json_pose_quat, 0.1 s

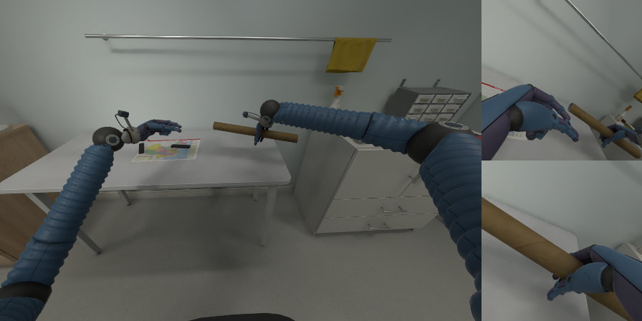R 913 -133 123, 9 24 -97, 94 -34 0, 14, tips 11 30 146, 22 61 140, 6 56 139, -10 63 136. L 804 227 248, 18 -96 -19, -98 -19 0, 7, tips 15 -25 144, 18 -59 143, 4 -34 83, -9 -32 70. Camera 155 -4 539, 81 -5 -58, -6 -100 1
{"right": {"position": [0.913, -0.133, 0.123], "rotation": [0.076, -0.813, -0.567, -0.106], "gripper": 0.014, "thumb": [0.011, 0.030, 0.146], "index": [0.022, 0.061, 0.140], "middle": [0.006, 0.056, 0.139], "ring": [-0.010, 0.063, 0.136]}, "left": {"position": [0.804, 0.227, 0.248], "rotation": [0.406, 0.594, -0.492, 0.490], "gripper": 0.007, "thumb": [0.015, -0.025, 0.144], "index": [0.018, -0.059, 0.143], "middle": [0.004, -0.034, 0.083], "ring": [-0.009, -0.032, 0.070]}}

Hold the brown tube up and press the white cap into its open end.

{"right": {"position": [0.928, -0.109, 0.114], "rotation": [0.065, -0.855, -0.502, -0.110], "gripper": 0.000, "thumb": [0.014, 0.044, 0.145], "index": [0.021, 0.050, 0.137], "middle": [0.006, 0.057, 0.139]}, "left": {"position": [0.804, 0.229, 0.249], "rotation": [0.406, 0.594, -0.493, 0.490], "gripper": 0.008, "thumb": [0.015, -0.024, 0.144], "index": [0.017, -0.059, 0.142], "middle": [0.003, -0.035, 0.083], "ring": [-0.009, -0.031, 0.070]}}
